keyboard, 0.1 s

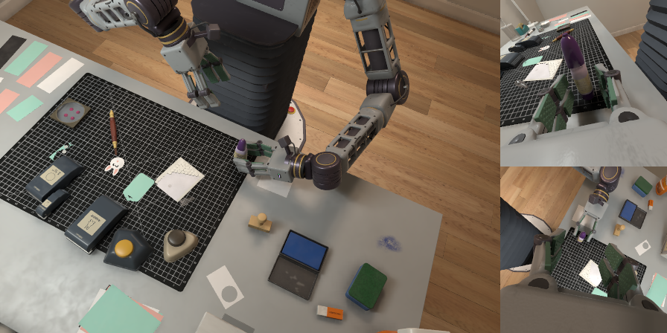R -22 654 582, 51 85 -13, -24 -1 -97, 70. L 73 887 550, -84 39 37, 39 -2 92, 49. Camera 929, 8 86 50, 100 -9 0

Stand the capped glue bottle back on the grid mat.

L> d14 r9 s7 z3
